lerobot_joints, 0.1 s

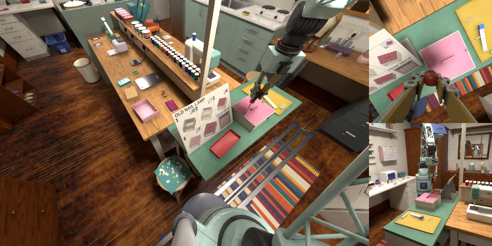R joints -13 26 112 0 41 -16, 688 146 1077, 0 0 -100, 49 -87 0, 31. Torso joints 149. Base. Camera 41 245 1565, 48 27 -83, 50 -87 0
{"j1.pos": -12.6, "j2.pos": 26.5, "j3.pos": 112.2, "j4.pos": -0.2, "j5.pos": 41.3, "j6.pos": -16.4, "grip.pos": 17, "t1.pos": 148.7, "forward.pos": 0.0, "left.pos": 0.0, "turn_left.pos": 0.0}

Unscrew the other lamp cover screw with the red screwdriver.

{"j1.pos": -12.5, "j2.pos": 26.5, "j3.pos": 112.2, "j4.pos": -0.2, "j5.pos": 41.3, "j6.pos": 4.0, "grip.pos": 0, "t1.pos": 148.7, "forward.pos": 0.0, "left.pos": 0.0, "turn_left.pos": 0.0}
